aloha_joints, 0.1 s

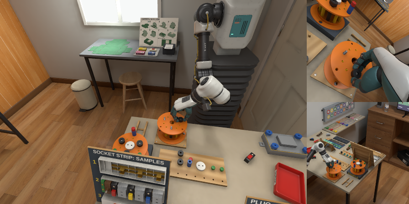R joints 22 -4 92 -44 -112 80, 440 -313 111, -1 0 -100, -11 -99 0, 19, tips 15 29 124, 24 63 125, 6 65 125, -10 43 56, -22 42 50. Torso joints 387. Base. Camera 978 -398 685, -76 -6 -65, -5 100 -4
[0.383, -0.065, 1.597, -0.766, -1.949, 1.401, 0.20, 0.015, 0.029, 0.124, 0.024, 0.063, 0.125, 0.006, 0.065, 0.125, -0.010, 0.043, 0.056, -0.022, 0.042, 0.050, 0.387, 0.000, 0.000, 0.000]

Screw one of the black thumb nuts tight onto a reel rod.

[0.348, -0.063, 1.656, -0.752, -1.887, 1.282, 0.22, 0.015, 0.027, 0.124, 0.024, 0.065, 0.125, 0.006, 0.067, 0.125, -0.010, 0.044, 0.055, -0.021, 0.042, 0.050, 0.387, 0.000, 0.000, 0.000]
